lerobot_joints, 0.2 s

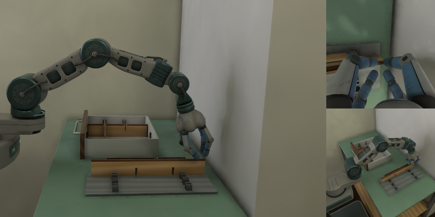R joints 4 3 51 64 -3 45 41, 813 -60 93, 34 0 -94, 67 -71 24, 25, tips 0 -23 157, 22 0 157, 0 22 157, -22 0 157. Torso joints 582. Base. Camera 458 -1454 534, 15 97 -20, 99 -15 4
{"j1.pos": 3.6, "j2.pos": 2.6, "j3.pos": 51.2, "j4.pos": 64.3, "j5.pos": -3.2, "j6.pos": 44.7, "j7.pos": 41.3, "grip.pos": 16, "thumb_x.pos": 0.0, "thumb_y.pos": -22.6, "thumb_z.pos": 156.7, "index_x.pos": 22.2, "index_y.pos": 0.0, "index_z.pos": 156.9, "middle_x.pos": 0.0, "middle_y.pos": 21.8, "middle_z.pos": 157.2, "ring_x.pos": -21.7, "ring_y.pos": 0.0, "ring_z.pos": 156.8, "t1.pos": 581.7, "forward.pos": 0.0, "left.pos": 0.0, "turn_left.pos": 0.0}

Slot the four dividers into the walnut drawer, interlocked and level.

{"j1.pos": 3.5, "j2.pos": 2.7, "j3.pos": 52.9, "j4.pos": 65.2, "j5.pos": -3.1, "j6.pos": 42.1, "j7.pos": 41.2, "grip.pos": 11, "thumb_x.pos": 0.0, "thumb_y.pos": -18.6, "thumb_z.pos": 154.7, "index_x.pos": 14.2, "index_y.pos": 0.0, "index_z.pos": 153.9, "middle_x.pos": 0.0, "middle_y.pos": 12.8, "middle_z.pos": 153.2, "ring_x.pos": -13.7, "ring_y.pos": 0.0, "ring_z.pos": 153.8, "t1.pos": 581.8, "forward.pos": 0.0, "left.pos": 0.0, "turn_left.pos": 0.0}
